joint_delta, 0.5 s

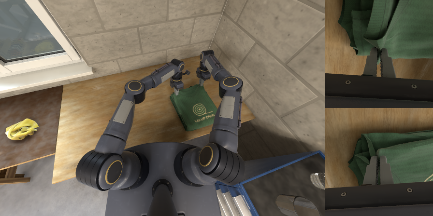R joints 22 82 49 29 -73 91 -106, 636 -331 862, -20 -7 -98, -92 -34 21, 4. L joints -13 98 64 32 -75 88 -24, 558 -131 863, -19 -7 -98, -92 -34 20, 6. Torso joints 583. Base. Head -2 61. Camera 40 -5 1579, 48 -2 -88, -4 -100 0

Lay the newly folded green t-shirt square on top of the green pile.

R486512498464500506483502 L488506499462503506476501 B500500500 E500500
